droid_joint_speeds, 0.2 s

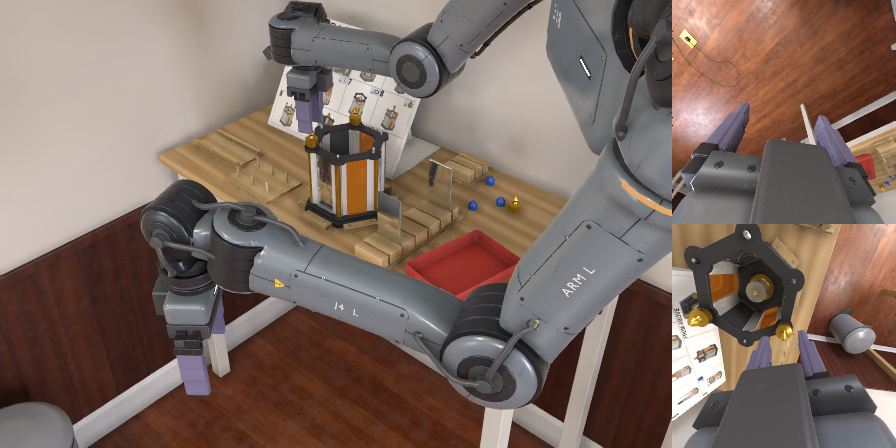R joints 27 20 29 58 70 -92 96, 417 -613 217, 0 0 -100, 35 94 0, 40. L joints 16 -6 -22 85 2 -103 20, 496 63 246, 0 0 -100, 0 -100 0, 94. Torso joints 656. Base. Camera 282 712 917, 6 -81 -58, -100 -5 -3

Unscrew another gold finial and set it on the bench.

[0.08, -0.11, 0.23, -0.11, -0.16, 0.27, 0.01, 0.58, 0.00, 0.00, 0.00, 0.00, 0.00, 0.00, 0.00, 0.00, 0.000, 0.000, 0.000, 0.00]
